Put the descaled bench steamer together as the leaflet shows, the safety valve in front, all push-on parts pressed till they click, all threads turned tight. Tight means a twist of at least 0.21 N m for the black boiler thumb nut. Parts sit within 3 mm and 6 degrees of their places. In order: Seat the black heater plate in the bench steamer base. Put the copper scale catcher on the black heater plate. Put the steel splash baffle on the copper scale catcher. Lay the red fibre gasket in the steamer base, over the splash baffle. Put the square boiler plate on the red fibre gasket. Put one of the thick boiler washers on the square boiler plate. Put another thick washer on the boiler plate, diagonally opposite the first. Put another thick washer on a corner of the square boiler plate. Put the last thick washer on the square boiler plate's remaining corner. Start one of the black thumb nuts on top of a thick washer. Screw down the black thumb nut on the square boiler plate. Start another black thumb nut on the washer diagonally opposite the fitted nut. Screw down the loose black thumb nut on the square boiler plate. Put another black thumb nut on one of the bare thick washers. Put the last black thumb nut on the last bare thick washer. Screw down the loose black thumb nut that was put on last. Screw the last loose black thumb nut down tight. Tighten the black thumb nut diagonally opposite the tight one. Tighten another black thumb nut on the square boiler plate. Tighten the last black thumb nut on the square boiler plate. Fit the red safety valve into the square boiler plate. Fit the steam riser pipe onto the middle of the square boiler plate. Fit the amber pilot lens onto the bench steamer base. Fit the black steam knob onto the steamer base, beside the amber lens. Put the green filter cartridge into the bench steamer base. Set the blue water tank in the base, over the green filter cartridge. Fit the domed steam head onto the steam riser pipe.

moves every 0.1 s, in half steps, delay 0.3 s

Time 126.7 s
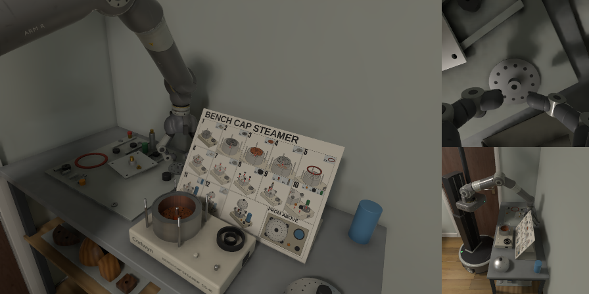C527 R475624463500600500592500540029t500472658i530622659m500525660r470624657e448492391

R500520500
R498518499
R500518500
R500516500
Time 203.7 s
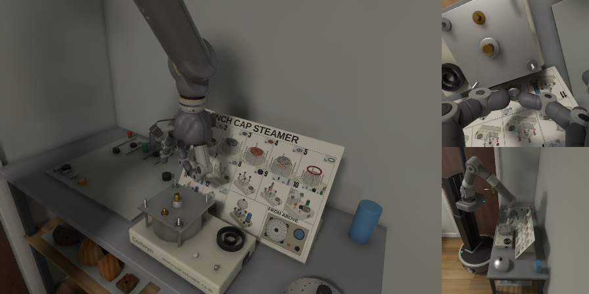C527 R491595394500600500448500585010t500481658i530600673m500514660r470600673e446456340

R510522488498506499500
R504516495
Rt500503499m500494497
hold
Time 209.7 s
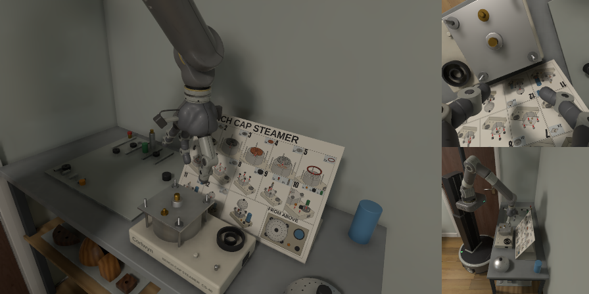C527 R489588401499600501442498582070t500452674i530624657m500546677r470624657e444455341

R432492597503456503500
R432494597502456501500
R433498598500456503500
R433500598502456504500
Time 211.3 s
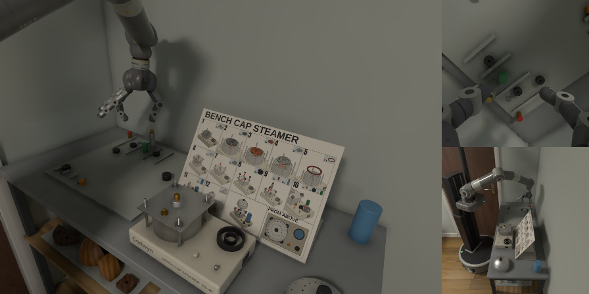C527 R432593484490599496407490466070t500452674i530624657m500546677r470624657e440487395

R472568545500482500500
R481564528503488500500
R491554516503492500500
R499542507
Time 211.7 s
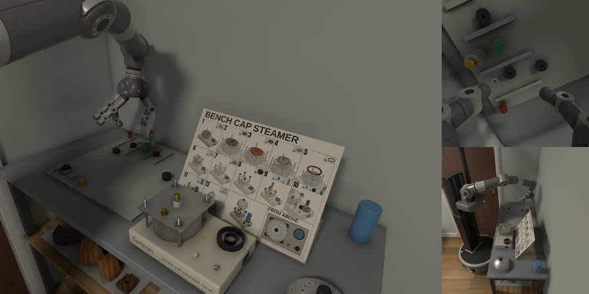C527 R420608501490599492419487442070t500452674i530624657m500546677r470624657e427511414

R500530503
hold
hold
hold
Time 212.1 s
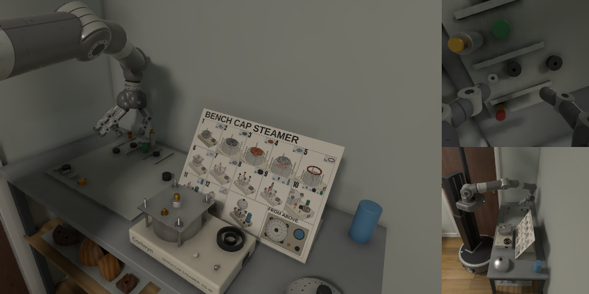C527 R418620504490599492422487438070t500452674i530624657m500546677r470624657e424519416

hold
R500516500
R498530499
R498530499
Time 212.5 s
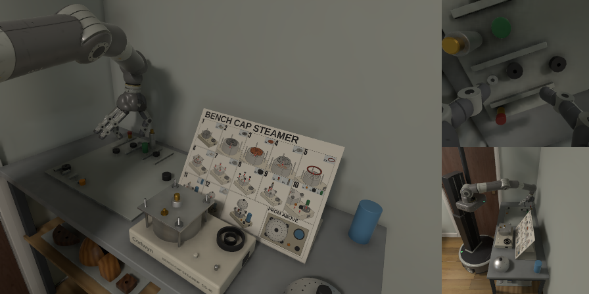C527 R418620504490599492422488438070t500452674i530624657m500546677r470624657e424519416

R500518500
R501510498
R501508498
R500506500
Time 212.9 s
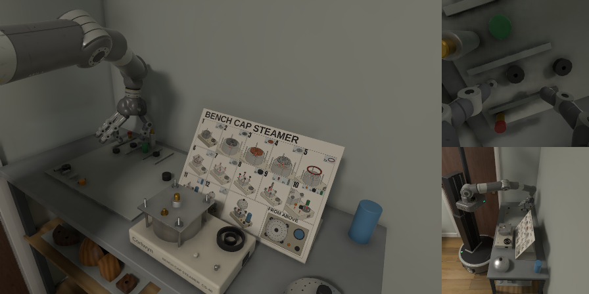C527 R418625504490599492422488438070t500452674i530624657m500546677r470624657e424522417

hold
R497500497
R493500496
R488500492
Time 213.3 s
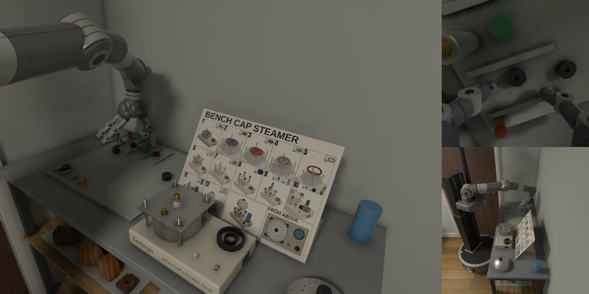C527 R418627504490599493422488438070t500452674i530624657m500546677r470624657e424523417

R482500490
R479500487
R476500488
R475500486
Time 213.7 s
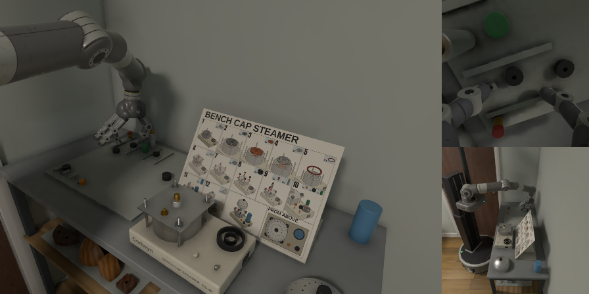C527 R416627503491599493422488438070t500452674i530624657m500546677r470624657e424521416

R476500488t500501501e508490494
R478500489
R482500490
R485500493
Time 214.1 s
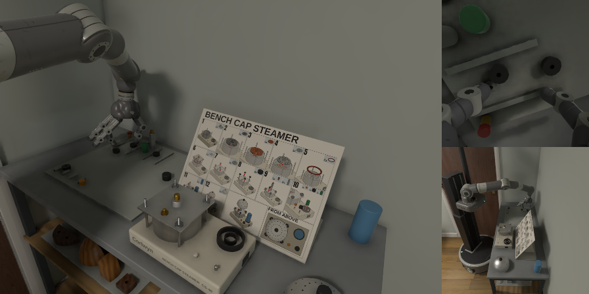C527 R411627500491599493422488438070t500452674i530624657m500546677r470624657e425517416

R491500495
hold
R503500500t500500499
R504496501
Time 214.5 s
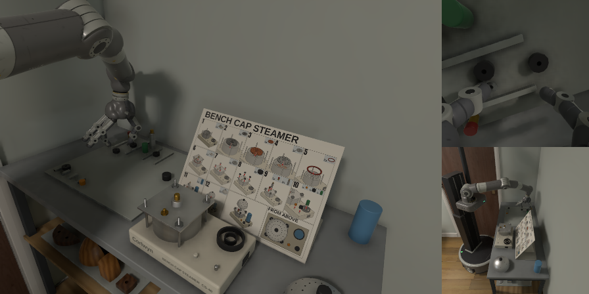C527 R408627499491599493422488438070t500452675i530624657m500546677r470624657e426516415

R502490501
R500482500
R500478500
R500486500
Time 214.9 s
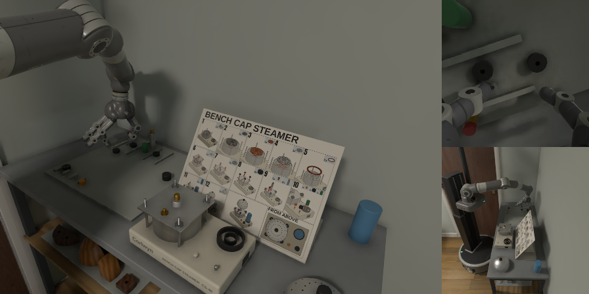C527 R408626499491599493422488438070t500453674i530624657m500546677r470624657e426515415

hold
R500500500
hold
R501498498500498500500t500503495m500496494
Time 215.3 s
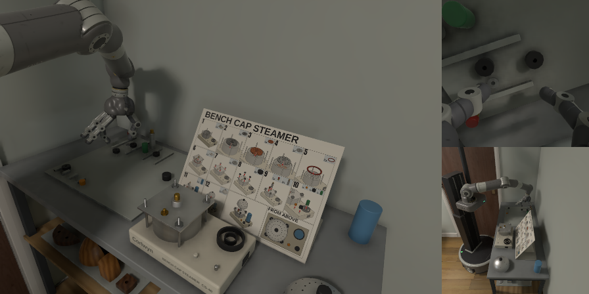C527 R408623499490599493422488438070t500452674i530624657m500546677r470624657e426513415

R503496500501496498500t500508489m500488483
R505492504503494497500t500512485m500489485
R508492507503490497500t500511488m500490491
R509492508503486497500m500490498
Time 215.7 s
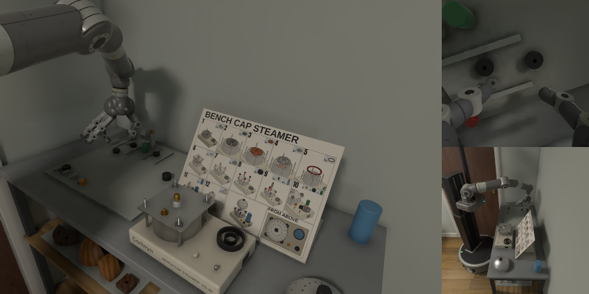C527 R408623499491599493423488437059t500456670i530624657m500539669r470624657e426513415

R511492509504484495500t500503497m500494499
R511490509504484495500t500502500m500494499
R513492509507482495500t500504502m500496500
R515496510507480495500t500507501m500497500
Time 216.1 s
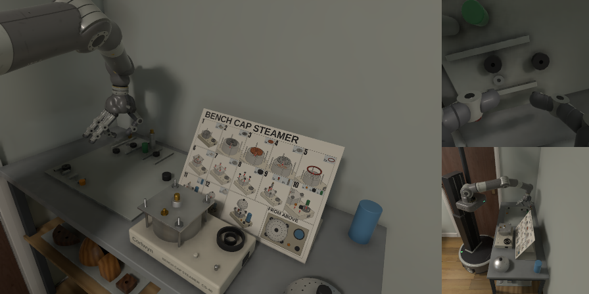C527 R410621501494600494429492430035t500468656i530624657m500526660r470624657e425512415

R513500509505482497500t500506499i500499501m500495498r500499501
R509506508504486495500t500502500i500501499m500499500r500500499
R508510507504490495500t500502499i500499501m500495498r500499500
R505512504504492498500t500506497i500494505m500488495r500495504
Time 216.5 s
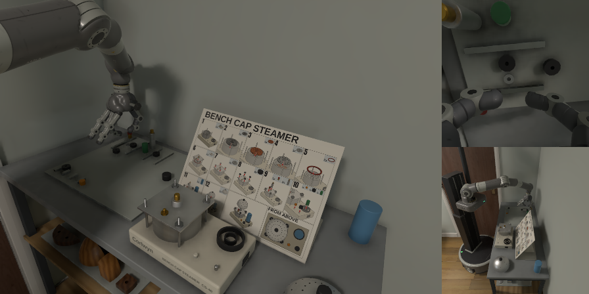C527 R413620503498600498440497420025t500473657i530624657m500522660r470624657e425511414

R504512501t500501501i500501499m500502501r500502499
R502512501500498500500i500502498
Rt500498502
hold
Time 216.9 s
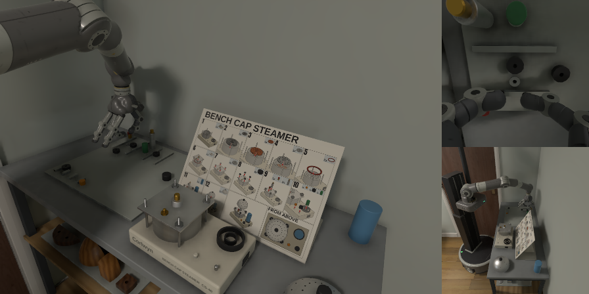C527 R414623504500600500445500417014t500477656i530621660m500515657r470622659e426512414

hold
hold
hold
R500510500
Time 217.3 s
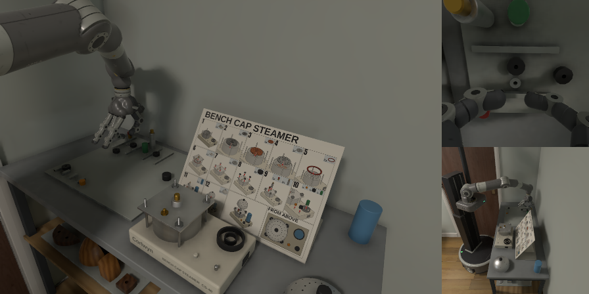C527 R414623504500600500445500416024t500475658i530624657m500522660r470625657e425513415

R501520498
R501524498
R500520500
R498520499
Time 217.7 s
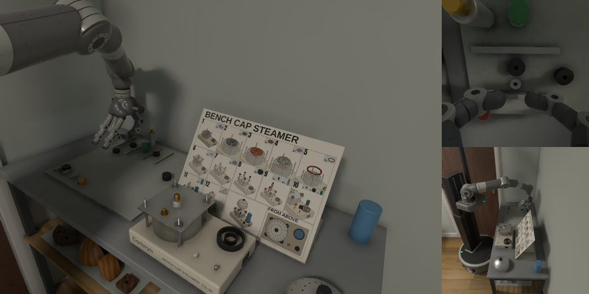C527 R414626504500600500445500416024t500475658i530624657m500522660r470625657e425515415

R500520500
R500518500
R500516500
R500512500
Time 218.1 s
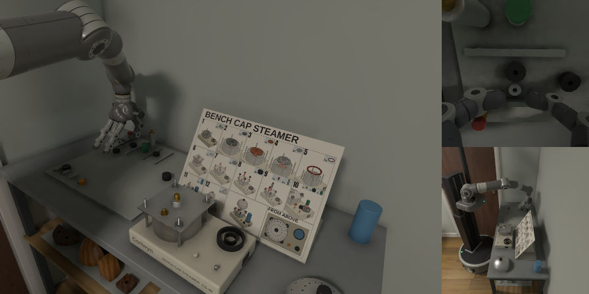C527 R414630504500600500445500416024t500475658i530624657m500522660r470625657e425517416

R500510500
hold
hold
Rt500505500m500496500
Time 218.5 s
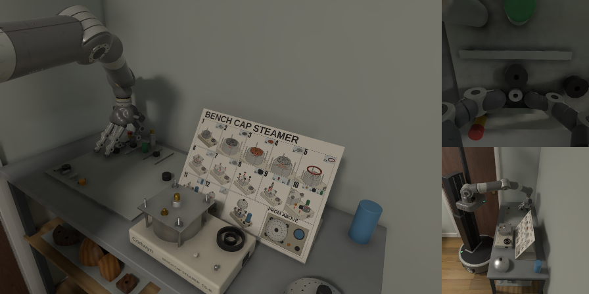C527 R414633504500600500445500416024t500475658i530624657m500522660r470625657e424520416

Rt500506500m500495500
hold
Rt500504500m500495500
Rm500495500
Rt500503500
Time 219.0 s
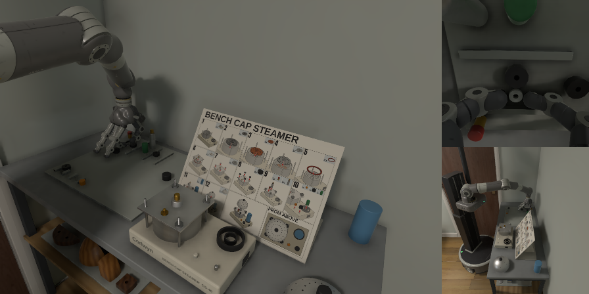C527 R414633504500600500445500416016t500479658i530624657m500519660r470625657e424520416

Rt500499500m500499500
Rt500501499i500497503m500497498r500498502
Rt500501498i500493506m500496497r500493506
R500496500t500503499i500493506m500495498r500491508
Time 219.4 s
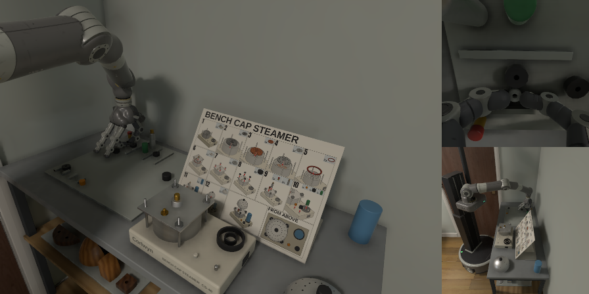C527 R414633504500600500445500416011t500481658i530624657m500516660r470625657e424520416

R500490500i500492506r500491507
R500484500i500492506r500492506
R501480498i500492506m500495498r500493505
R500478500i500492505r500493504
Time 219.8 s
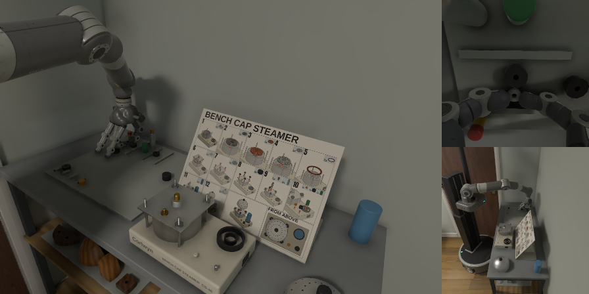C527 R414632504500600500445500416010t500481658i530617663m500515659r470617664e424519416

R500478500i500492505r500495504
R500486500r500495503
R501492498i500494503
Rr500502498
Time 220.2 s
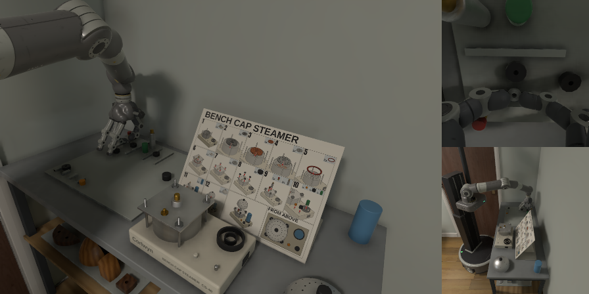C527 R414628504500600500445500416010t500481658i530607670m500514660r470609669e425516416

hold
Ri500498501
hold
R500498500
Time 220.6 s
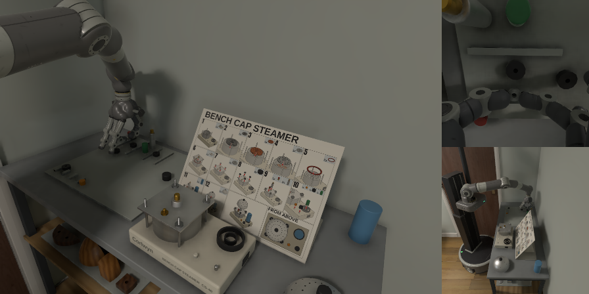C527 R414627504500600500445500416010t500481658i530601673m500514660r470603673e425515415

R502486494500502500500
R506474487500508500500e517476486
R513468469500516500500
R519470450500524500500
R527468436500532500500
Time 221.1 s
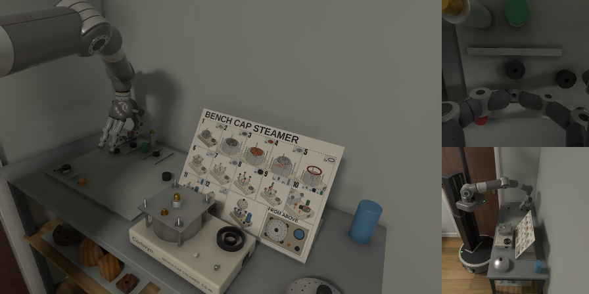C527 R414625503500600500444500417010t500481658i530600674m500514660r470604673e427512414

R531468421499538502500
R536468410499546502500
R541468401499550502500
R544466395499552502500e537426426
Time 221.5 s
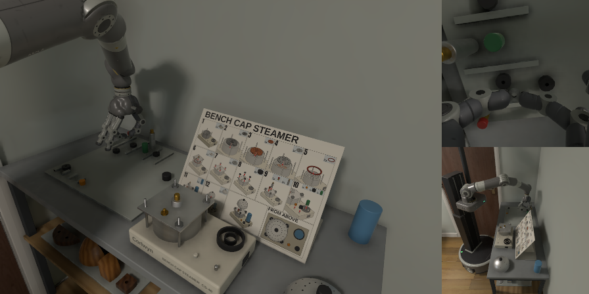C527 R419618491500600501428501431010t500481658i530600674m500514660r470604673e435498405

R545468390499554502500e530428423
R545470390497556500500e519430424
R543472392497554500500
R543474392499554502500
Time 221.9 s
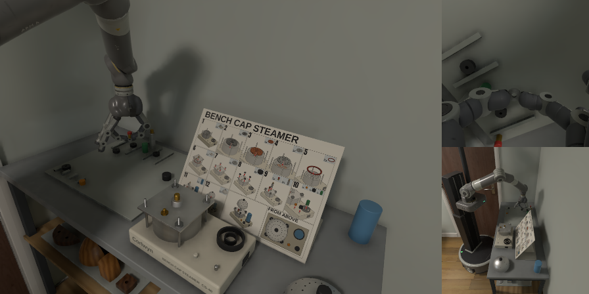C527 R428611469500600501407501463010t500481658i530600674m500514660r470604673e442481388

R545474390497556503500
R545474390497556503500
R545478390497554500500
R545478390497554500500
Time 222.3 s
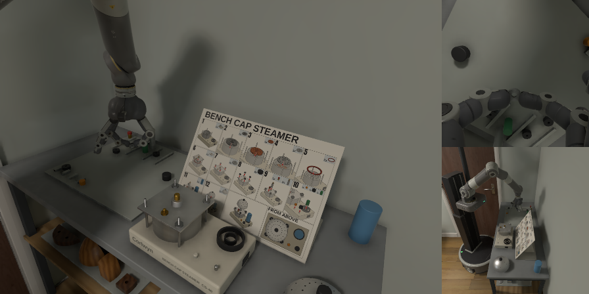C527 R437605445500600501400500505010t500481658i530600674m500514660r470604673e443466371

R545478390499556502500
R545480390499556502500
R545482390497554500500
R544486395497552500500
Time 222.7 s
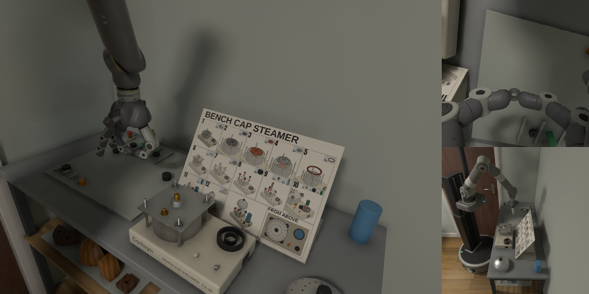C527 R447600421500600501411500546010t500481658i530600674m500514660r470604673e439454354

R541488398499552502500
R539492406499548502500
R535496417498542499500
R528500431498534499500
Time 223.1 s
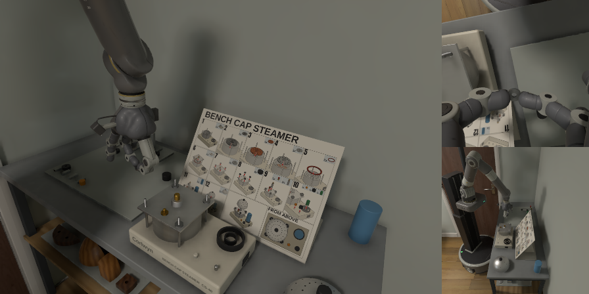C527 R456596397500600501437499578010t500481658i530600674m500514660r470604673e432447341

R520506446499526502500
R513516466499516502500
R507524485498508499500
R501518496498502499500
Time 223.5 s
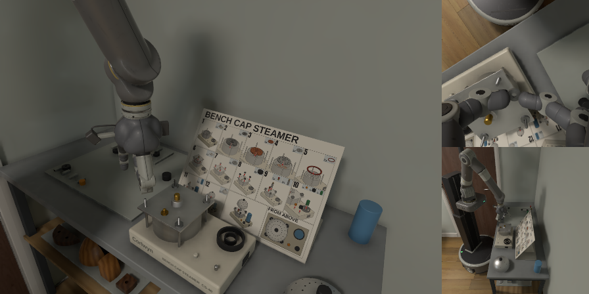C527 R463596380500600501463499593010t500481658i530600674m500514660r470604673e430445335

hold
hold
R500498500
hold
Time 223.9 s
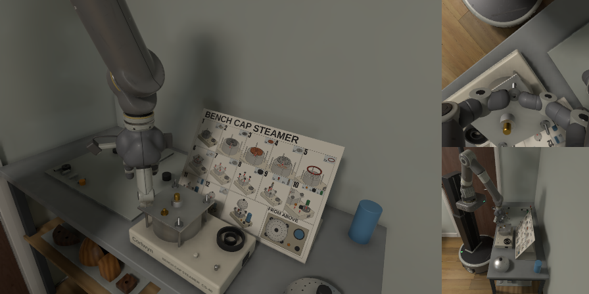C527 R464600377500600500469500595010t500481658i530600674m500514660r470604673e432446335

hold
R502502501
R500506503
R499510502
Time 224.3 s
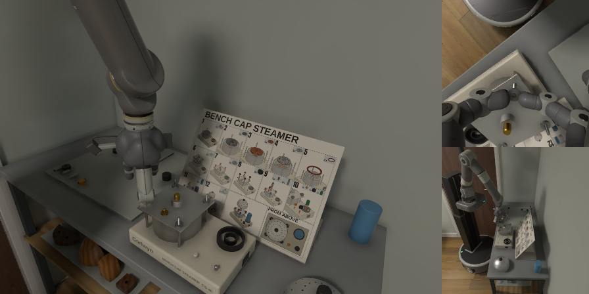C527 R464599377500600500469500595010t500481658i530600674m500514660r470604673e432446335

R500514500
R500516500
R500516500
R500514500
